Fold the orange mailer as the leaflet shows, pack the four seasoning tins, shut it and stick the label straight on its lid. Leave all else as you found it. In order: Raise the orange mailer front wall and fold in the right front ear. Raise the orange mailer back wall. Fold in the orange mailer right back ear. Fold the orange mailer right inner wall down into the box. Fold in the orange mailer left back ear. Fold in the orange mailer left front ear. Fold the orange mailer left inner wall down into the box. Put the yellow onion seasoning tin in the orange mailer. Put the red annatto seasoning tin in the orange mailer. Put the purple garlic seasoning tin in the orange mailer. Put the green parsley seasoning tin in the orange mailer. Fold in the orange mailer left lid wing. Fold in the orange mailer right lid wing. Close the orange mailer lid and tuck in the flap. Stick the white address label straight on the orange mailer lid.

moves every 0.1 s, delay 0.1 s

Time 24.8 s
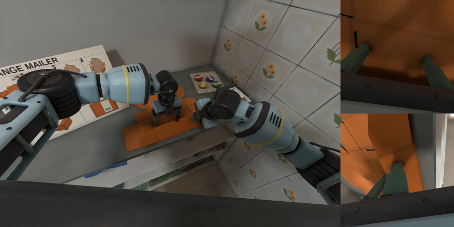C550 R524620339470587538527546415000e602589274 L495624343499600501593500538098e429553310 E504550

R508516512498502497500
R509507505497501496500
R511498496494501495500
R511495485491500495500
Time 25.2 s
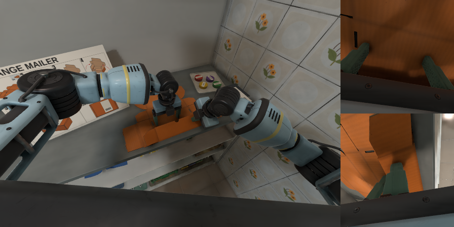C550 R526619338472590533529541413000e601588275 L495624342500600500593500538098e429553309 E504550

R510496478489498494500
R507501481490495495500
R505506487492492496500
R505508489493490496500
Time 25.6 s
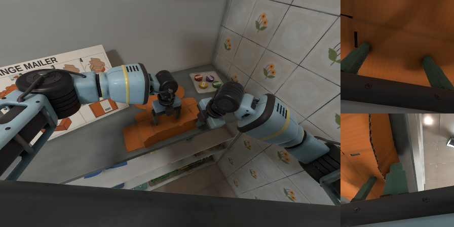C550 R529618329477595519536527410000e603585275 L495624342500600500593500538098e428552309 E504550

R505508490493489496500
R509511490492488496500
R514514491490489495528
R525511493490498496500
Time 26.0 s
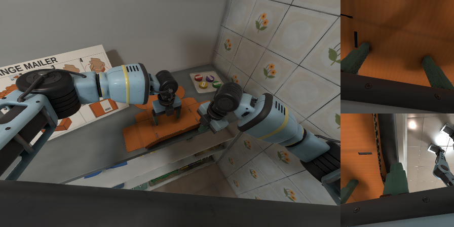C550 R532622324481598505552514416000e603584276 L495624342500600500593500538098e428552309 E504550

R533505495492509498540
R535503497493514499532
R531502498494514499500
R518502500496509499500
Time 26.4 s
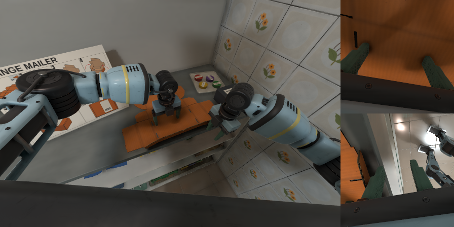C550 R546624321484599495541502409050e609583272 L495624342500600500593500538098e428552309 E504550

R505501501
hold
hold
hold
hold
